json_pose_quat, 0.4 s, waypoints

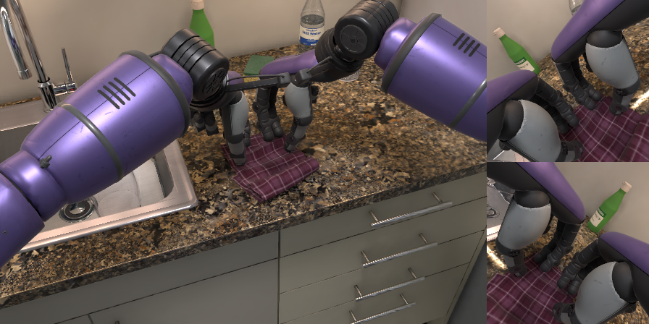R 917 -29 30, -6 10 -99, 92 39 -2, 31, tips 26 54 218, 41 110 219, 11 111 220, -17 71 115, -37 68 105. L 904 71 30, -4 -12 -99, -99 14 2, 30, tips 26 -54 217, 41 -110 220, 11 -111 220, -17 -70 116, -37 -68 104. Camera 113 202 713, 73 -13 -67, -21 -98 -4
{"right": {"position": [0.917, -0.029, 0.030], "rotation": [0.055, -0.552, -0.832, -0.024], "gripper": 0.031, "thumb": [0.026, 0.054, 0.218], "index": [0.041, 0.110, 0.219], "middle": [0.011, 0.111, 0.220], "ring": [-0.017, 0.071, 0.115], "little": [-0.037, 0.068, 0.105]}, "left": {"position": [0.904, 0.071, 0.030], "rotation": [0.055, 0.654, -0.754, 0.034], "gripper": 0.030, "thumb": [0.026, -0.054, 0.217], "index": [0.041, -0.110, 0.220], "middle": [0.011, -0.111, 0.220], "ring": [-0.017, -0.070, 0.116], "little": [-0.037, -0.068, 0.104]}}

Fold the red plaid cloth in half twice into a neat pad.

{"right": {"position": [0.873, -0.029, 0.025], "rotation": [0.070, -0.556, -0.828, -0.011], "middle": [0.012, 0.111, 0.220], "little": [-0.037, 0.068, 0.104]}, "left": {"position": [0.863, 0.072, 0.025], "rotation": [0.068, 0.647, -0.759, 0.020], "thumb": [0.026, -0.053, 0.218], "index": [0.042, -0.110, 0.219], "middle": [0.011, -0.111, 0.221], "ring": [-0.017, -0.070, 0.115], "little": [-0.037, -0.069, 0.103]}}
